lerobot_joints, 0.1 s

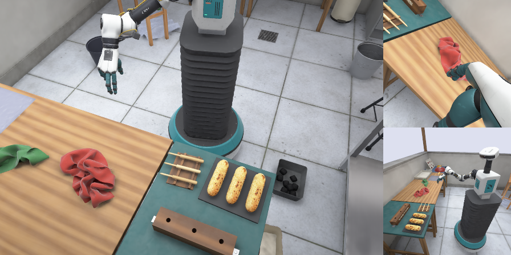R joints 20 54 127 49 -93 29, 461 -365 211, 0 0 -100, 100 0 0, 96, tips 15 -12 123, 23 106 124, 6 106 125, -10 40 66, -21 39 60. Torso joints 315. Base. Camera 1258 44 989, -61 -7 -79, -13 99 0
{"j1.pos": 19.9, "j2.pos": 54.2, "j3.pos": 127.2, "j4.pos": 49.3, "j5.pos": -93.2, "j6.pos": 29.2, "grip.pos": 100, "thumb_x.pos": 15.0, "thumb_y.pos": -12.3, "thumb_z.pos": 123.0, "index_x.pos": 23.2, "index_y.pos": 105.5, "index_z.pos": 124.3, "middle_x.pos": 6.1, "middle_y.pos": 106.3, "middle_z.pos": 125.3, "ring_x.pos": -10.1, "ring_y.pos": 39.7, "ring_z.pos": 66.2, "little_x.pos": -21.1, "little_y.pos": 38.8, "little_z.pos": 60.0, "t1.pos": 315.0, "forward.pos": 0.0, "left.pos": 0.0, "turn_left.pos": 0.0}

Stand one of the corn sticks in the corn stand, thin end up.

{"j1.pos": 19.7, "j2.pos": 54.6, "j3.pos": 127.3, "j4.pos": 49.5, "j5.pos": -92.8, "j6.pos": 29.4, "grip.pos": 100, "thumb_x.pos": 14.9, "thumb_y.pos": -12.0, "thumb_z.pos": 123.1, "index_x.pos": 23.1, "index_y.pos": 105.6, "index_z.pos": 124.3, "middle_x.pos": 5.9, "middle_y.pos": 106.3, "middle_z.pos": 125.3, "ring_x.pos": -10.2, "ring_y.pos": 40.0, "ring_z.pos": 66.0, "little_x.pos": -20.8, "little_y.pos": 38.8, "little_z.pos": 60.0, "t1.pos": 315.0, "forward.pos": 44.0, "left.pos": 7.7, "turn_left.pos": 5.6}
